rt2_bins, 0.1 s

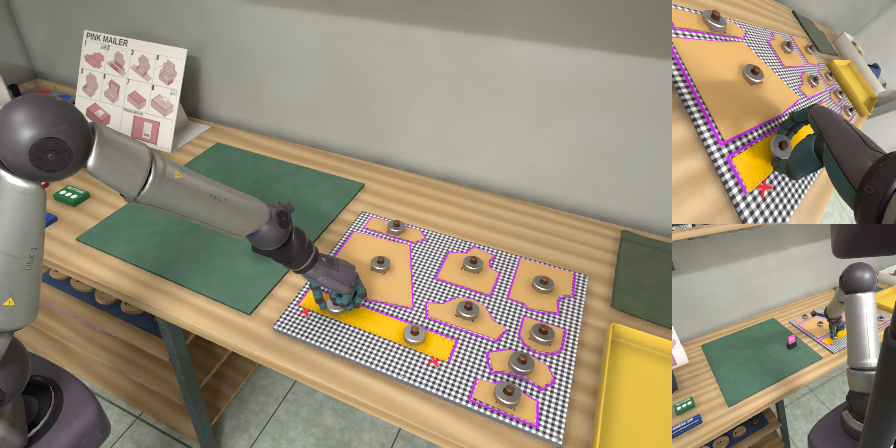R 511 -309 31, 0 0 -100, 52 -85 0, 34, tips 14 22 124, 24 70 125, 6 71 125, -11 43 56, -22 42 51. Base. Camera -83 -621 746, 70 36 -61, 45 -89 -1

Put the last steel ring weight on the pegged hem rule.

0 128 128 128 128 128 128 206 128 128 128 128 128 128 128 128 128 128 128 128 128 128 128 128 128 128
